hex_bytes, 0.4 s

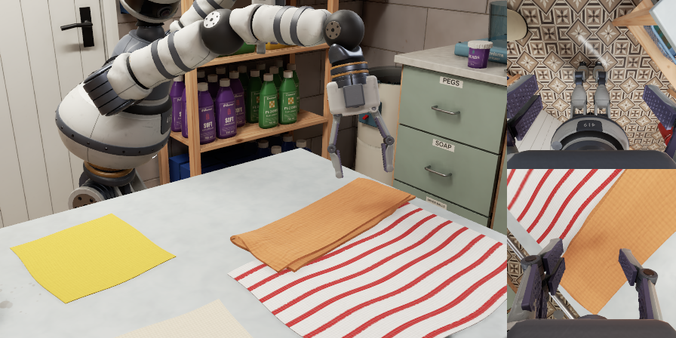R 184 367 913, 14 93 -33, -98 18 8, 70. L 26 255 1390, 0 100 0, -16 0 -99, 120. Camera 451, 0 38 93, 100 1 0

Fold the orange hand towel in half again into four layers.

6596E17D28C57A621F6AB800800800800800800000
